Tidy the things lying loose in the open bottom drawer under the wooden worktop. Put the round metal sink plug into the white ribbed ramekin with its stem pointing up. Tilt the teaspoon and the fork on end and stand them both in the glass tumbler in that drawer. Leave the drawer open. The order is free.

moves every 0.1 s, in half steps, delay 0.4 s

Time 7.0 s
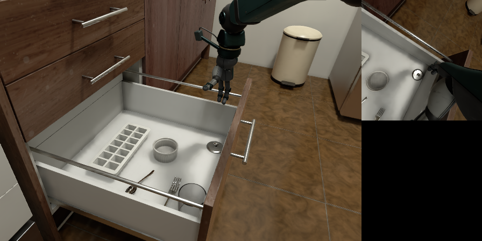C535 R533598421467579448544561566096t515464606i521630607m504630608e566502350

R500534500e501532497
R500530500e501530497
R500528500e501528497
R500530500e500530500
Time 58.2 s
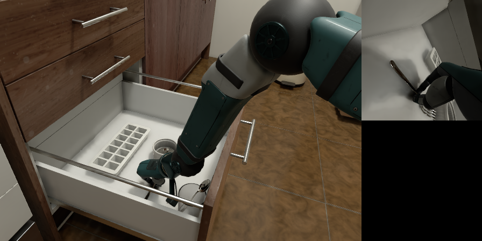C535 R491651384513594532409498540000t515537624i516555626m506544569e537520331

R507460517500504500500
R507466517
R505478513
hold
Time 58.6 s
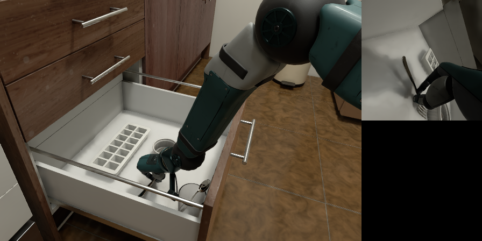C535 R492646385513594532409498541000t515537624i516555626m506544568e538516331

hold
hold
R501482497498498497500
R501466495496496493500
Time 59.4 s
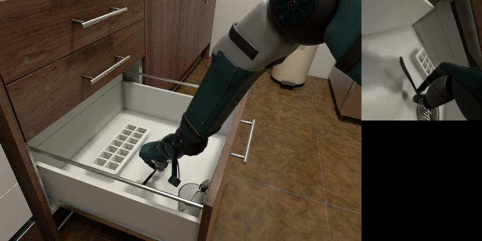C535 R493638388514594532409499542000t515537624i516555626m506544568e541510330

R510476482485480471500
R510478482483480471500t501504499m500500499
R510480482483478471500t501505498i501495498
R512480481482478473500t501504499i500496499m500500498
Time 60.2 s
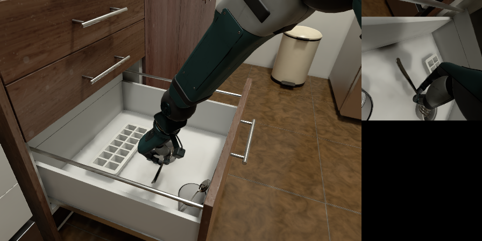C535 R497626382537590522408534518000t515537624i516555626m506544568e542500326

R512482481480476477500
R512482481478476478500t501503499i500497499
R514484480476476479500m500500501
R514484480476478479500
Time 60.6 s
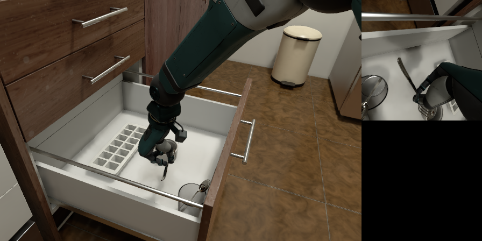C535 R501622377550585518414552497000t515537624i516555626m506544567e541501326

R512484481474478480500t501504499
R514484480474476480500
R514484480473476481500i501496499
R514484480473478481500t501503499i501497499
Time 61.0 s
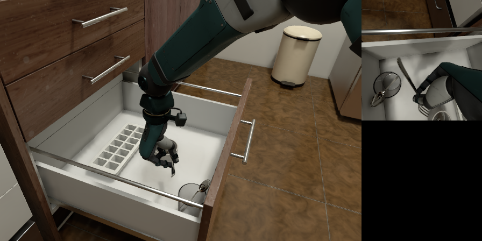C535 R504618373560578515426562473000t515537624i516555626m506544567e540504326

R512486481472478484500t501504499i501496499
R513484478472478484500t500503499
R513486478470478485500t501504499i500496498
R514486480470480485500i500495498m500500499
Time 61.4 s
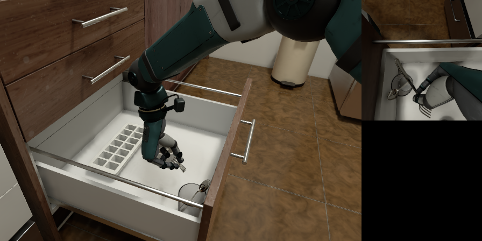C535 R507614369568572512442564450000t515538624i516555626m506544568e537509327

R514486480469480486500t501506499i500494498m500500498
R516486479469480486500t501505499i501495499
R515488482470484488500t501506498i501494498
R513492483473486490500t501506498m500500498
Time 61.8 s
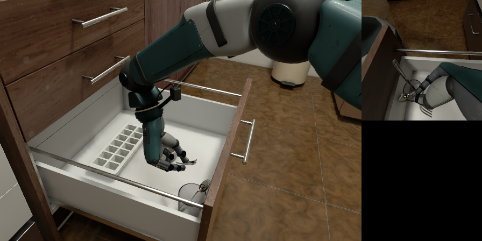C535 R510611365574566510459557429000t515538624i517555626m506544568e535516328

R512496486479490492500t501507497i501492497m500501498
R511500487483492494500t501505498i501496498
R513508490485494495500t501503499i501497499m500500501
R513514490491496496500m500499502
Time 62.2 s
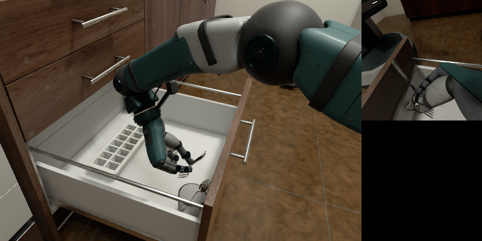C535 R513608360579561506475542413000t515538624i516555626m507544566e533524329

R509512495i500497499m500499503
R503504498499500498500
hold
hold
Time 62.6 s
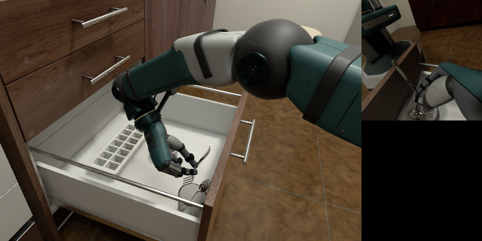C535 R516608358581558503482530406000t515538624i516555625m507545565e533529329

R500506500497498502500
R503514501494496501500
R504520500492494502500
R504520500492494502500
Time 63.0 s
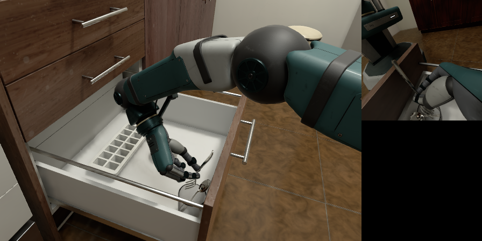C535 R517609357582557502483528406000t515538624i516555625m507544567e533530329

R504520500492494502500
R504522500491494501500
R503522498491494501500
R505524497490494499500
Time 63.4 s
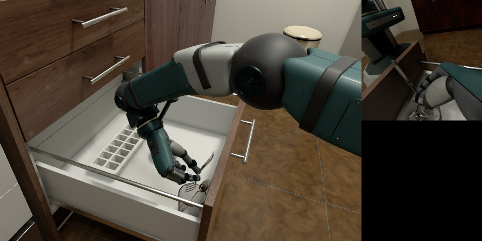C535 R518612357581558502485525404000t515538624i516555625m507544567e533533329

R505522497490496499500
R505524497490496499500
R506524494492498498500
R506524494495500496500
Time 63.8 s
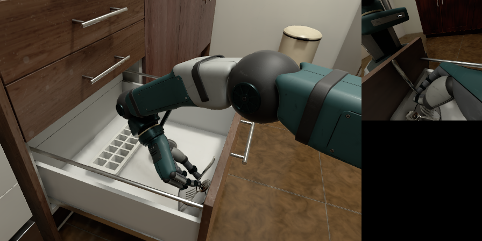C535 R518616357580559502489518402000t515538624i516555625m507544567e533539330

R505522497500502496500
R504518500502504496500
R503514501503504498500
R501510502505504497500
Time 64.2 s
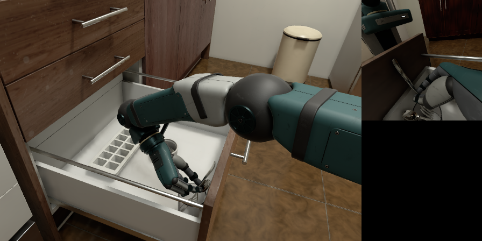C535 R520622356581558499491511401000t515537624i516555625m507544567e533550329

R499508503506504499500
R497508502504502500500
R496508500504502500500
R497510499504502500500
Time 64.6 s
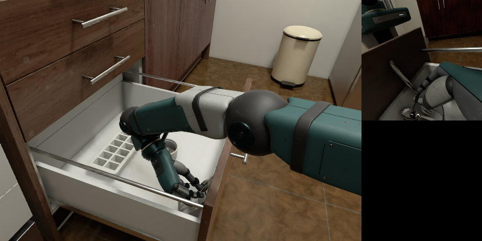C535 R521625356583556498490512401000t515537624i516555625m507544567e534553329

R497508499505502501500
R497508499
R496508498503500501500
R496510498503500501500
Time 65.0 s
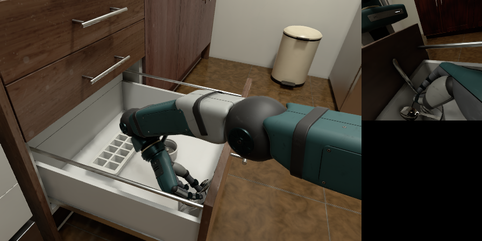C535 R520627356583555499488516402000t515537624i516555625m507544567e534556329

hold
hold
hold
Rt500502500i500498500
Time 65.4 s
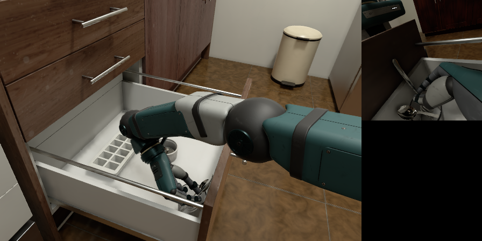C535 R520629356583556500487519403000t515537624i516555625m507544567e534556328

Rt501500500i500499500
Rt500498500i500502500
Rt500496500i499504500
hold
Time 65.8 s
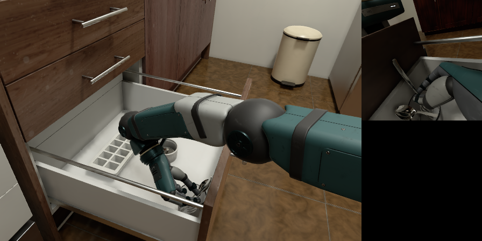C535 R519630356583556500487520403000t515537624i516555625m507544567e534556328

hold
Ri500502500m500500502
Rt500499500m500499504
Ri500502500
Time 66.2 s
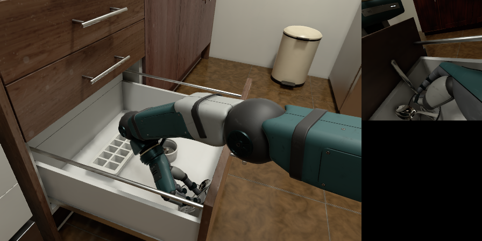C535 R519630356583556500487519403001t515535624i516558626m507544568e534556328

Rm500499503
Rm500500502
Rm500500502
hold
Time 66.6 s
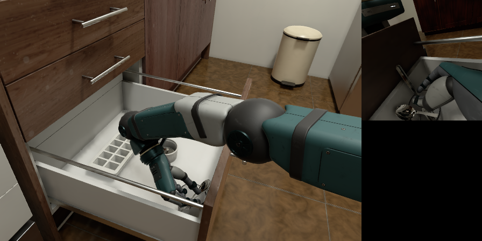C535 R519629356583556500487519403003t515533624i516560626m507544569e534556328

Rm500501502
hold
R497496502503500501500t500488500i499511500
R490488506504500502500t500483500i499516500
R482480513508500505500
R479474515511502507500
R476464519515502510500
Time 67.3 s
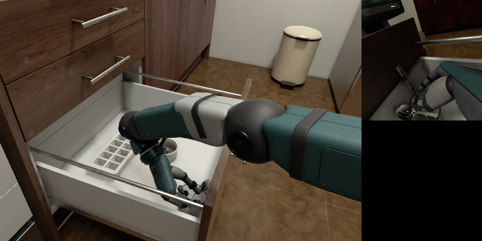C535 R519629356583556500487520403005t515533624i516562626m507544574e534556328

R476452521520504514500
R476438526525508515500
R479424527529510518500
R485418525532512518500
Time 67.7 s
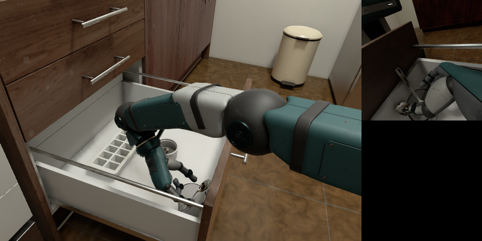C535 R515624359580560504485527405029t515516624i515577626m507544575e533549329

R489412521533514520500
R494414517530514519500
R498420515526512517500
R498432513521512516500
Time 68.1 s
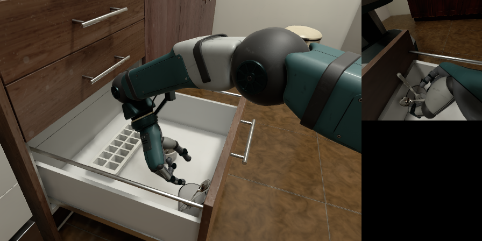C535 R510612364574567511476541412030t515516624i515577626m507544575e533531329

R498446508517510513500
R499458505513506511500
R499466505510504508500
R500476504508504505500
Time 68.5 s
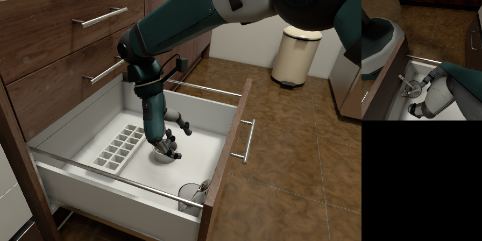C535 R509595367566573519462554425030t515516624i515577626m507544575e538505325

hold
hold
hold
hold
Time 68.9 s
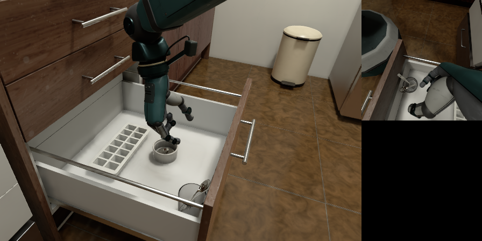C535 R508586369561576523454558432030t515516624i515577626m507544575e542494321

hold
hold
hold
hold
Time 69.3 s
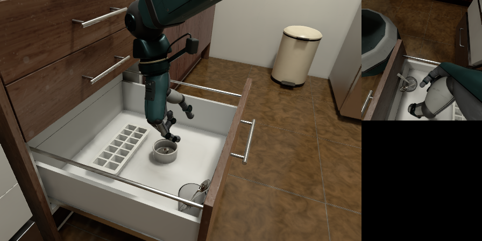C535 R508586369561576523454558433030t515516624i515577626m507544575e543492321

hold
hold
hold
hold
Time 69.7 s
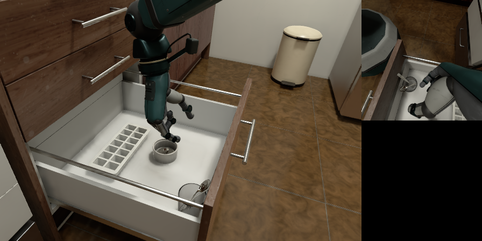C535 R508586369561576523454558433030t515516624i515577626m507544575e543492321

done
